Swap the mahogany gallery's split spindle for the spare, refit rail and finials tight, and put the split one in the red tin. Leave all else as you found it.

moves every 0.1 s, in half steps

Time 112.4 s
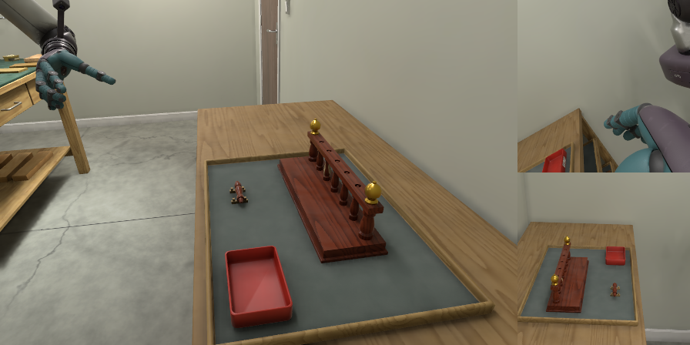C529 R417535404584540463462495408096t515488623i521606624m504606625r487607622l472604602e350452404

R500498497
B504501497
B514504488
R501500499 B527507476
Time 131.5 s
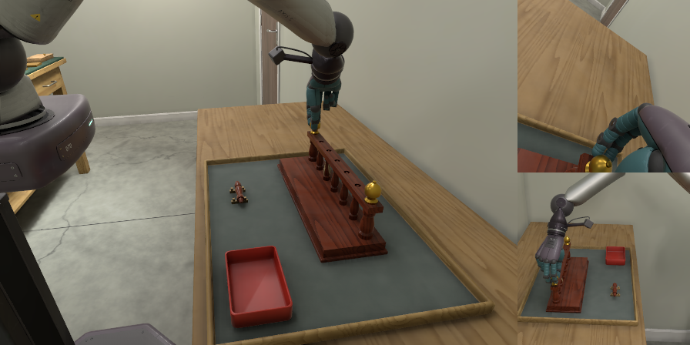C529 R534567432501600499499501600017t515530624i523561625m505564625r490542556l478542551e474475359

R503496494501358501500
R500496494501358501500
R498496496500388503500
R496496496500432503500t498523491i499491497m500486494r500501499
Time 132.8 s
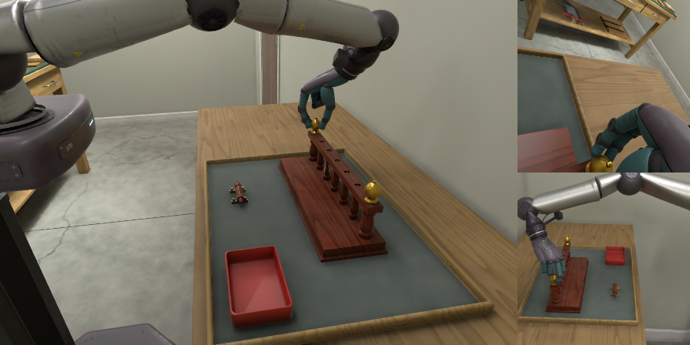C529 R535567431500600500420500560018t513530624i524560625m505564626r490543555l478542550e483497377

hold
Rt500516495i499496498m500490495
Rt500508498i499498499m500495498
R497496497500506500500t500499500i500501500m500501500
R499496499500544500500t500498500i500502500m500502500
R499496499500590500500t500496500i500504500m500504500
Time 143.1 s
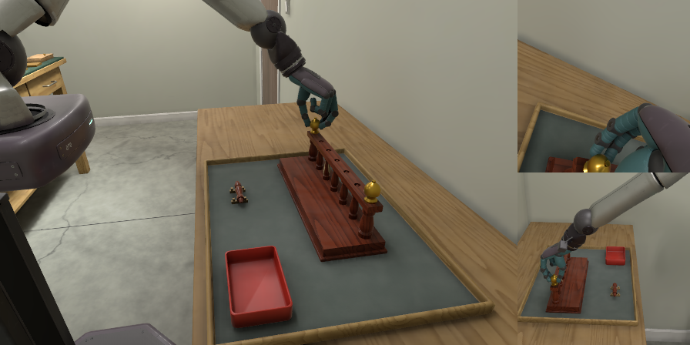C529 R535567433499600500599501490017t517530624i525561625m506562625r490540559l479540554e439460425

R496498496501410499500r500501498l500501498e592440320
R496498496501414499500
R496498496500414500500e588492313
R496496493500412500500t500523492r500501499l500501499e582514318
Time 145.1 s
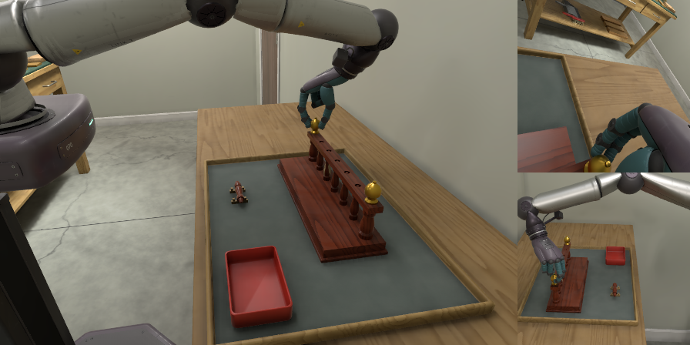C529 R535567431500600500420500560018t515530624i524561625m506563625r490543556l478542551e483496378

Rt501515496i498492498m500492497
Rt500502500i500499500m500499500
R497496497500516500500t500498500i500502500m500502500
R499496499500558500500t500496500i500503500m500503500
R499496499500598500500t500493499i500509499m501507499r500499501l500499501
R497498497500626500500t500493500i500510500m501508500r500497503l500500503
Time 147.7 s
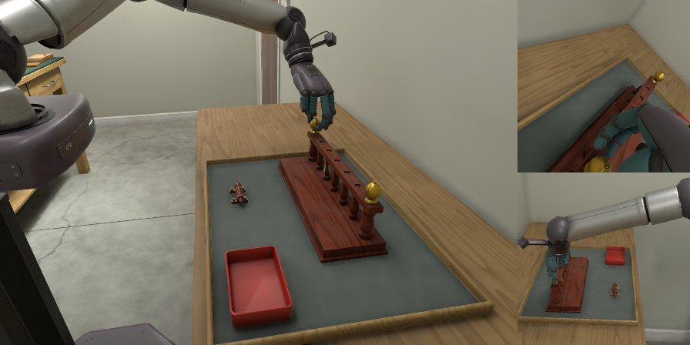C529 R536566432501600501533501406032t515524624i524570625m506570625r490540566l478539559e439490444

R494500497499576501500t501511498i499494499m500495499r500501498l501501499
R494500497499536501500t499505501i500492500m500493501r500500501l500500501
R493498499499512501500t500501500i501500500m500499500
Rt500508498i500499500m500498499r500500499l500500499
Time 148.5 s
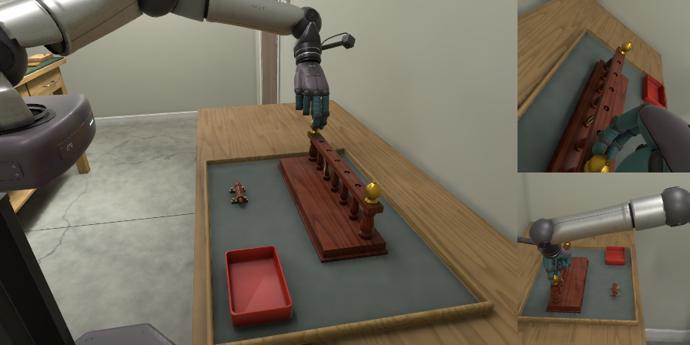C529 R536567432500600501512500401018t516531623i523564624m506565624r490540562l479539556e444494442

R496496496500372500500l500500498e409418520
R496498496499364499500r500500497l500500498
R496498496499362499500l500500498
R496500496500366497500
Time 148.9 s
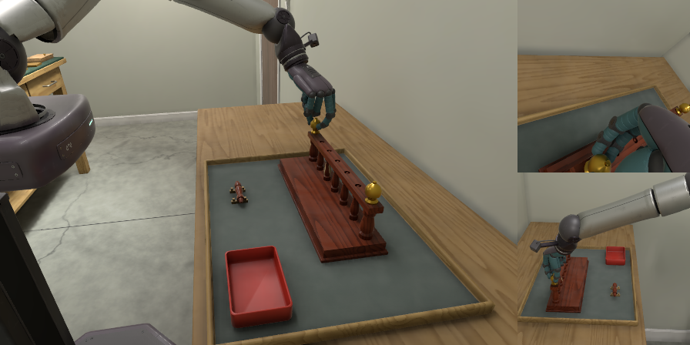C529 R535567432499600501577501437017t517531623i524563624m505564624r490540559l479540554e432478443

R496500493500378497500r500501498l500501498
R496500493500388497500
R496500496500400497500
R496500496501408499500t498521492r499501499l500501499
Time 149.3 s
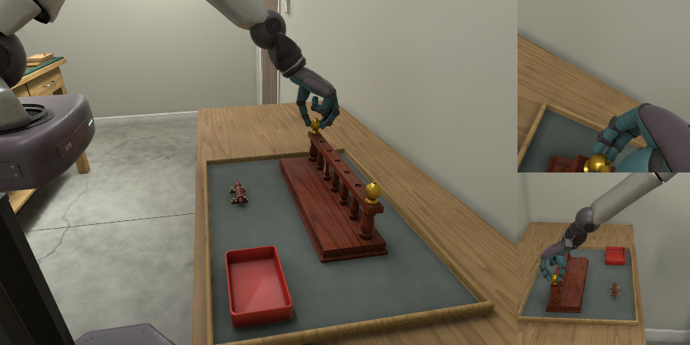C529 R535567432499600500600501500017t518532623i524563624m505564624r490541557l478541552e441457420

R497500497501412499500e592458314
R498500496501414499500
R498498496501414499500t497520493i498490497m501490496r500502499e584510317
R498498496503412500500
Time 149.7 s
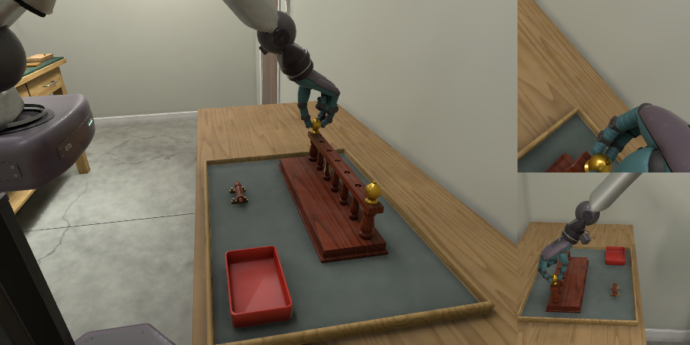C529 R535567432500600499587500549017t517532623i524564624m505564624r490542556l478542551e455452390

R498498496501404501500e574552338
R498498496503390500500
R498498496503374500500
R500498494503366500500
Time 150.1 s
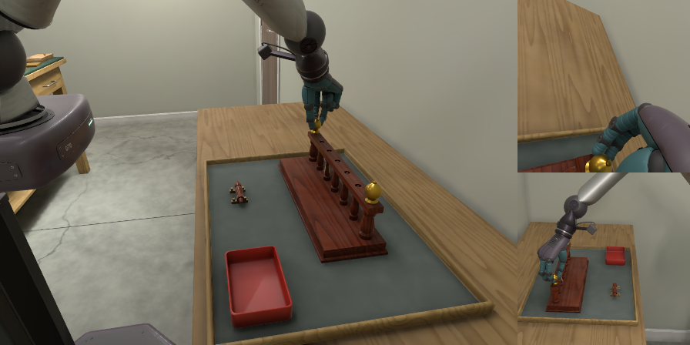C529 R534567432500600499543501590017t515531623i523562624m506565624r490543556l478542551e467463364

R500498494503362500500
R501498493501362501500
R500498494501362501500t502521492i499492498
R500498494500362503500
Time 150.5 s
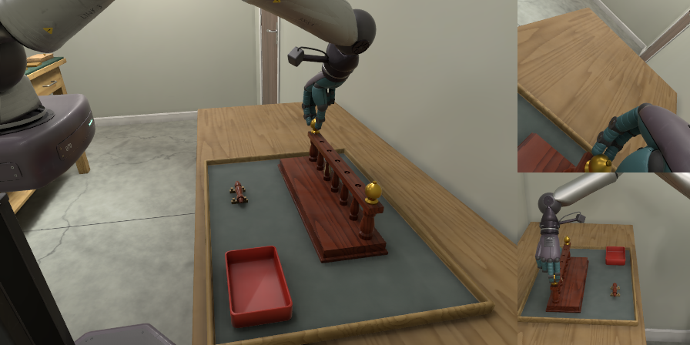C529 R535566431501600500464501593018t514531623i524562624m506565624r490543556l478542551e478482363

R498498496500380503500
R496498496500420503500
R496498496
hold
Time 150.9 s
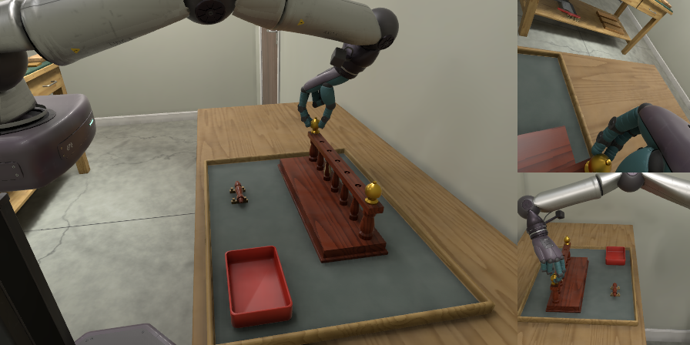C529 R535566431501600501421500561017t515532623i524563625m506565625r490543556l478542551e483495376

hold
hold
R497490497
R497482497
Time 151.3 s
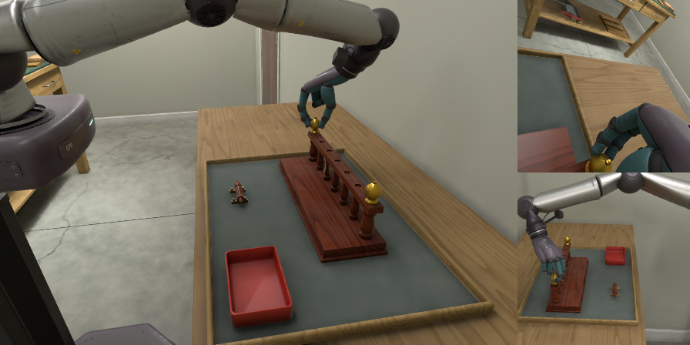C529 R535566431500600500420500560017t515532623i524563625m506565625r490543556l478542551e483496377

R497470497
R497468497
R497474497t503520493i498491497
hold
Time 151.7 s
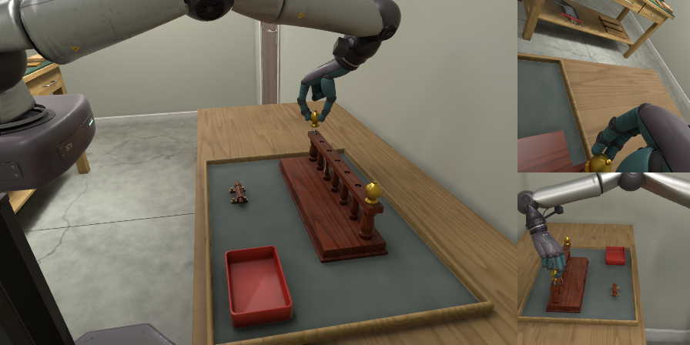C529 R535562431500600500420500560017t515532623i524563625m506565625r490543556l478542551e482494377

hold
hold
hold
R494492497500514500500
R489488497500534500500
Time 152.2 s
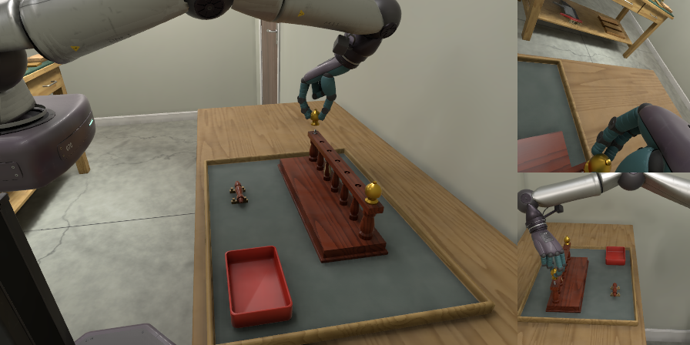C529 R535561431500600500421500562017t516532623i524563625m506565625r490543556l478542551e482493376

R483494495500564500500
R476502493500588500500
R472510492500606500500
R469514492501614499500e440394429
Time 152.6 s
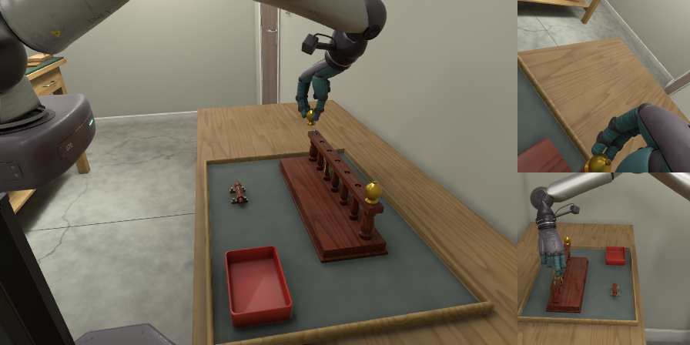C529 R532561431500600499456501590017t516532623i524563625m506565625r490543556l478542551e477480362

R469516492501618499500
R467516494501620499500
R466516492501620499500
R462516494500620500500
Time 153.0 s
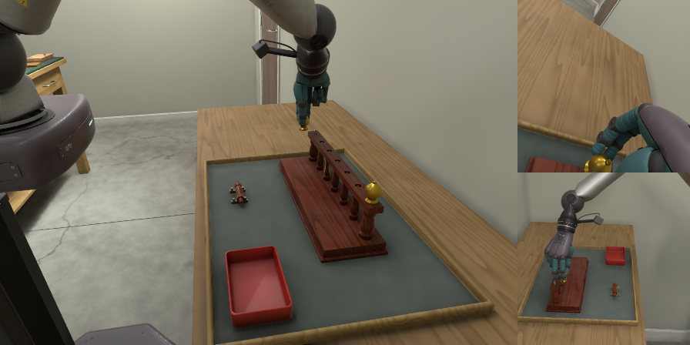C529 R526564430500600499524501597017t516532623i524563625m506565625r490543556l478542551e466462358

R456516491500612500500
R453514491501604499500
R436520489500590497500
R406530485500576497500
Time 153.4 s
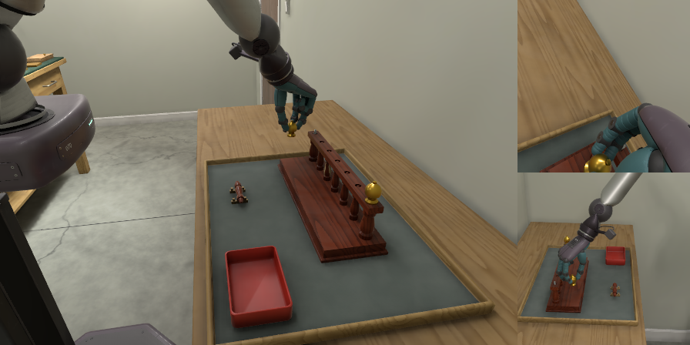C529 R518568429499600500577501564017t516532623i524563625m506565625r490543556l478542551e454448374

R389554480497546497500
R389586477497510497500e520518517
R413602481497486500500e567552479
R447600491500482500500
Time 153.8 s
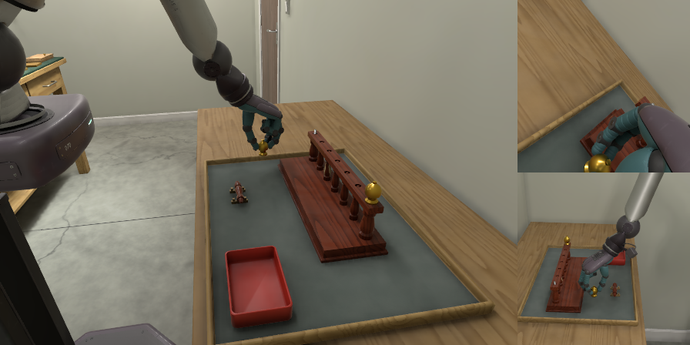C529 R501580426501600499586500551017t516532623i524563625m506565625r490543556l478542551e454449381

R474576498500488500500
R489552500
R494528500
R497512500
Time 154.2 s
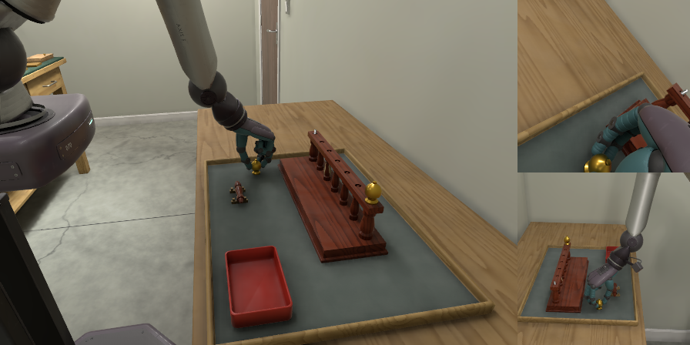C529 R498591426501600499583500556017t516532623i524563625m506565625r490543556l478542551e463457380

R499504499
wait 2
Rt501510497i499495499m500494498
R499500499t500501500i500500501m500500501
Rt500498500i500502500m500502500
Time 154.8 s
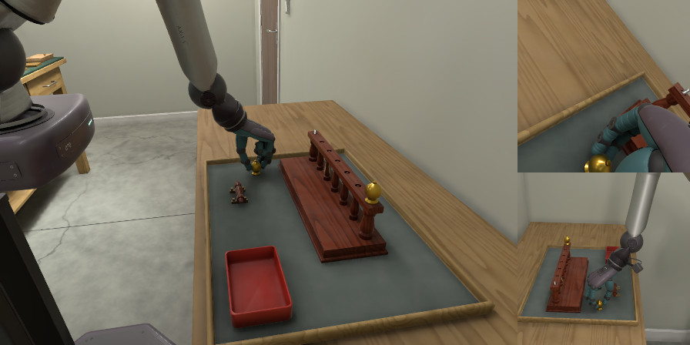C529 R498591426501600499583500556019t516530624i524563625m506565625r490543556l478542551e463457380

Rt500496500i500504500m500504500
Rt500492500i500509500m500508500r500499502l500499501
Rt500491500i500509500m500508500r500496504l501497503
Rt499494500i500505500m500504500r500499505l500499504
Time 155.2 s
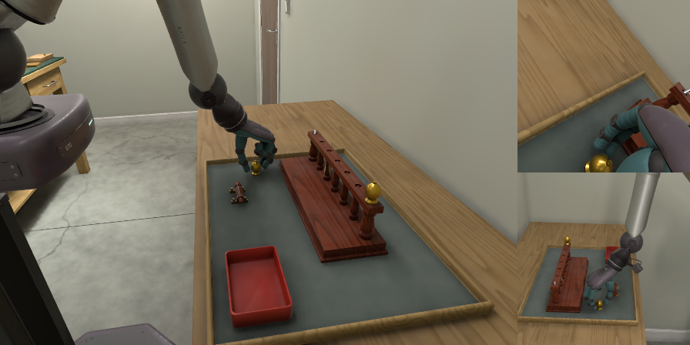C529 R498592426501600499583500556035t516523624i524572625m506573625r490541558l478540552e463457380

Rt499498501r500499503l500499503
R497484497t499498501i500501500r500501504l500500502
R498462496l500500503
R508432483504500490500t500499500r500501503
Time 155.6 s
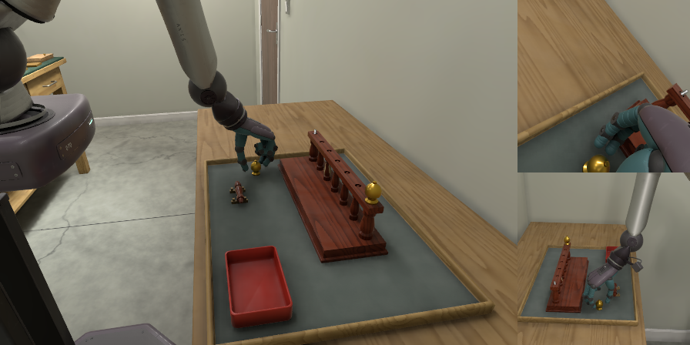C529 R498589426501600499583500556040t515519625i524574625m506574625r490541563l478539556e461455379

R523406458508500474500r500500502l501500502
R542396427512500459500l501500502
R559402401516500446500r500499501
R571414385516500446500r500499501l500500501
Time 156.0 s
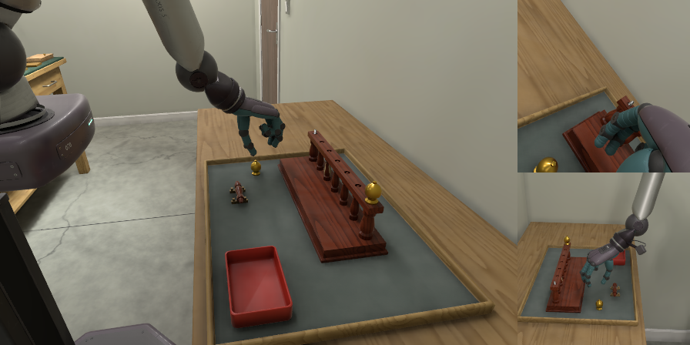C529 R505573416521598504581481555040t515519624i524574625m506574625r490541565l479540559e453447366

R579426377513500454500
R588440374507500476500
R595456369499500501500
R597470369496516524500
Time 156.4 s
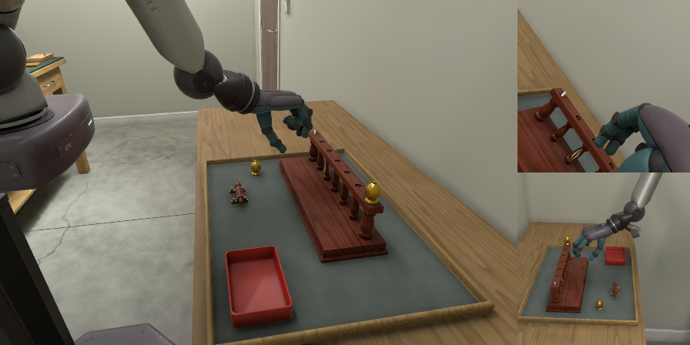C529 R520562396537592509576464554040t515519624i524574625m506574625r490540566l478539559e447447347

R596480370498546540500
R580486393504568542500
R555488428508576532500
R534488455509574520500
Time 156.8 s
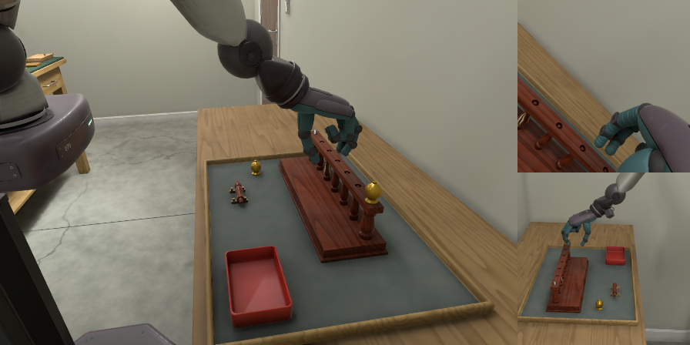C529 R533560376517599502595484527040t515519624i524574625m506574625r490540566l478539559e446445350

R525486468507572513500
R521486475507570507500
R517488480506568506500
R514488483506568503500
